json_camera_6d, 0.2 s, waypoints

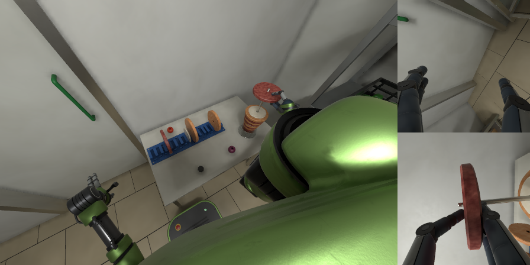R 422 -215 756, -32 -77 55, 0 58 82, 14, tips 0 -5 139, 12 27 158, -12 27 158. L -508 285 701, -54 -9 83, 45 81 38, 126, tips 0 75 145, 12 -74 147, -12 -74 147. Base. Head -29 56. Camera 922, 0 -56 -83
{"right": {"position": [0.422, -0.215, 0.756], "rotation": [0.946, -0.265, 0.185, 0.003, 0.579, 0.815], "gripper": 0.014, "thumb": [0.000, -0.005, 0.139], "index": [0.012, 0.027, 0.158], "middle": [-0.012, 0.027, 0.158]}, "left": {"position": [-0.508, 0.285, 0.701], "rotation": [0.710, -0.580, 0.399, 0.446, 0.809, 0.383], "gripper": 0.126, "thumb": [0.000, 0.075, 0.145], "index": [0.012, -0.074, 0.147], "middle": [-0.012, -0.074, 0.147]}, "base": [0.000, 0.000, 0.000], "head": [-0.499, 0.971]}

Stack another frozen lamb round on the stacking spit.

{"right": {"position": [0.421, -0.181, 0.808], "rotation": [0.947, -0.263, 0.187, -0.001, 0.578, 0.816], "gripper": 0.000, "thumb": [0.000, 0.009, 0.130], "index": [0.012, 0.012, 0.156], "middle": [-0.012, 0.014, 0.157]}, "left": {"position": [-0.508, 0.285, 0.701], "rotation": [0.710, -0.581, 0.398, 0.446, 0.809, 0.384], "gripper": 0.126, "thumb": [0.000, 0.075, 0.145], "index": [0.012, -0.074, 0.147], "middle": [-0.012, -0.074, 0.147]}, "base": [0.000, 0.000, 0.000], "head": [-0.498, 0.971]}
